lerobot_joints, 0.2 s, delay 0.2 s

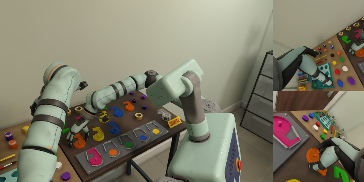R joints 117 44 -86 87 113 -53 17, 611 43 17, 0 0 -100, 42 91 0, 49, tips 13 8 104, 18 71 105, 3 69 105. L joints 123 75 -56 102 126 -121 96, 576 204 253, 0 0 -100, -100 0 0, 81, tips 13 10 103, 18 -89 104, 3 -90 105. Torso joints 76. Base. Camera 88 579 689, 38 -78 -49, -88 -47 6
{"right_j1.pos": 116.7, "right_j2.pos": 44.3, "right_j3.pos": -85.5, "right_j4.pos": 87.0, "right_j5.pos": 113.1, "right_j6.pos": -53.0, "right_j7.pos": 16.6, "right_grip.pos": 61, "right_thumb_x.pos": 12.9, "right_thumb_y.pos": 8.2, "right_thumb_z.pos": 104.0, "right_index_x.pos": 17.7, "right_index_y.pos": 70.6, "right_index_z.pos": 104.9, "right_middle_x.pos": 3.3, "right_middle_y.pos": 68.7, "right_middle_z.pos": 105.1, "left_j1.pos": 122.9, "left_j2.pos": 75.3, "left_j3.pos": -55.5, "left_j4.pos": 102.5, "left_j5.pos": 126.3, "left_j6.pos": -120.7, "left_j7.pos": 96.1, "left_grip.pos": 100, "left_thumb_x.pos": 12.7, "left_thumb_y.pos": 10.3, "left_thumb_z.pos": 103.3, "left_index_x.pos": 17.8, "left_index_y.pos": -89.1, "left_index_z.pos": 104.2, "left_middle_x.pos": 3.4, "left_middle_y.pos": -89.6, "left_middle_z.pos": 105.2, "t1.pos": 75.7, "forward.pos": 0.0, "left.pos": 0.0, "turn_left.pos": 0.0}

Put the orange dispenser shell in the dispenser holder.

{"right_j1.pos": 116.2, "right_j2.pos": 44.1, "right_j3.pos": -85.6, "right_j4.pos": 87.0, "right_j5.pos": 112.5, "right_j6.pos": -52.6, "right_j7.pos": 16.5, "right_grip.pos": 36, "right_thumb_x.pos": 13.7, "right_thumb_y.pos": 26.9, "right_thumb_z.pos": 102.1, "right_index_x.pos": 17.8, "right_index_y.pos": 59.0, "right_index_z.pos": 103.9, "right_middle_x.pos": 3.2, "right_middle_y.pos": 62.8, "right_middle_z.pos": 104.1, "left_j1.pos": 122.8, "left_j2.pos": 75.3, "left_j3.pos": -55.5, "left_j4.pos": 102.5, "left_j5.pos": 126.2, "left_j6.pos": -120.7, "left_j7.pos": 96.0, "left_grip.pos": 100, "left_thumb_x.pos": 12.7, "left_thumb_y.pos": 10.3, "left_thumb_z.pos": 103.3, "left_index_x.pos": 17.8, "left_index_y.pos": -89.1, "left_index_z.pos": 104.2, "left_middle_x.pos": 3.4, "left_middle_y.pos": -89.6, "left_middle_z.pos": 105.2, "t1.pos": 75.7, "forward.pos": 0.1, "left.pos": 0.2, "turn_left.pos": 0.0}
